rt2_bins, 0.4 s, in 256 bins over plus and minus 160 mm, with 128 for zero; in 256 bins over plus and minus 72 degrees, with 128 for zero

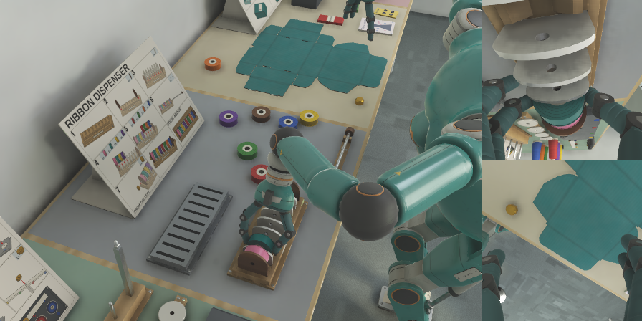R 380 -401 983, 0 0 -100, 57 -82 -1, 126, tips 0 -75 146, 12 74 147, -12 74 147. L 457 399 842, 6 48 -88, -97 23 6, 61, tips 0 32 145, 12 -54 146, -12 -36 147. Base. Camera 284 1079 1750, 23 -69 -68, -95 -31 -1

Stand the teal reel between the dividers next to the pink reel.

0 128 128 128 128 128 128 0 128 128 128 128 128 128 128 128 128 128 128 125 128 128 128 143 128 139 129 128 128 128 128 116 129 128 128 128
